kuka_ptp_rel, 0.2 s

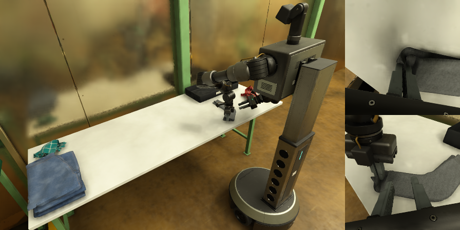R joints 40 25 -127 117 65 -40 -170, 349 -7 105, 63 63 -46, 76 -60 23, 32. L joints 69 15 -118 103 -59 -27 30, 366 109 22, 0 -4 -100, 57 -82 4, 4. Torso joints 874. Base. Camera -567 1183 964, 72 -43 -54, -55 -83 -7

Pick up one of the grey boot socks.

R: PTP_REL {A1 -0.07, A2 0.05, A3 -0.04, A4 -0.02, A5 0.07, A6 0.14, A7 -0.05}
L: PTP_REL {A1 1.74, A2 1.14, A3 0.97, A4 0.93, A5 0.77, A6 3.61, A7 -0.78}
L: GRIP(1.4)
